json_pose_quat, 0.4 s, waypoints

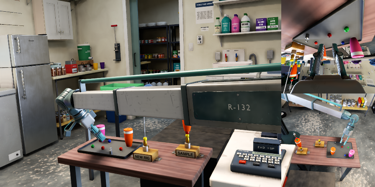R 873 -448 849, -29 -50 -82, 86 -50 0, 25. Camera 169 520 1229, 45 -88 -16, -89 -45 -5
{"arm": {"position": [0.873, -0.448, 0.849], "rotation": [0.151, 0.827, 0.474, -0.261], "gripper": 0.025}}

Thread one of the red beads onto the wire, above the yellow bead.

{"arm": {"position": [0.873, -0.460, 0.803], "rotation": [0.152, 0.827, 0.475, -0.259]}}
